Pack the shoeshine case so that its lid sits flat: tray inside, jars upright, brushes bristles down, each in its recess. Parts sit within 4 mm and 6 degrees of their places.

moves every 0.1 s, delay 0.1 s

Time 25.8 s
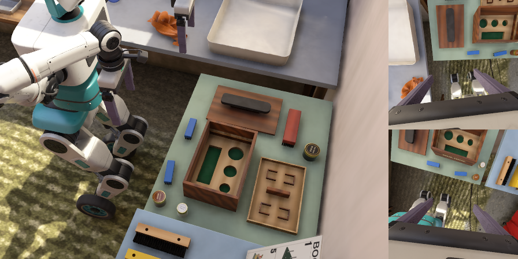C554 R443714424500600500481500402128e385644377 L490713499500600500481500402128e467659569

hold
B500500494
B500500480
L500500499 B500500462
R499500499 B500500447
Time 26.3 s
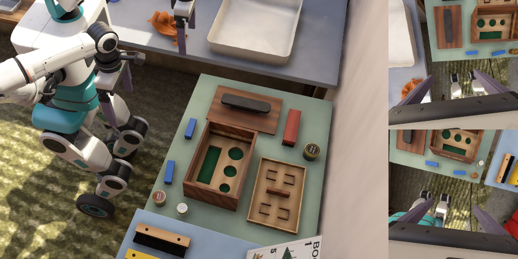C554 R439714421500600500476500403128e378644377 L490713492500600500476500403128e471659564

B500500441
L500500499 B500500443
R500500500 B500500453
B500500469
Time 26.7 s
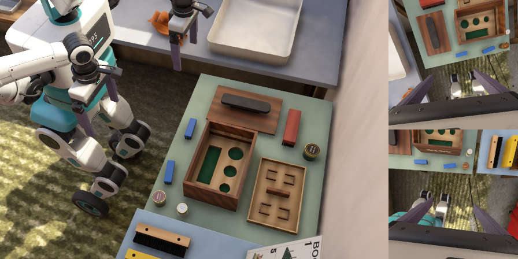C554 R428714412500600500461500408128e363644378 L489713475500600500461500408128e480659551

L500500501 B501500486
R501500501 B506500490
L501500501 B515500479
B526499463
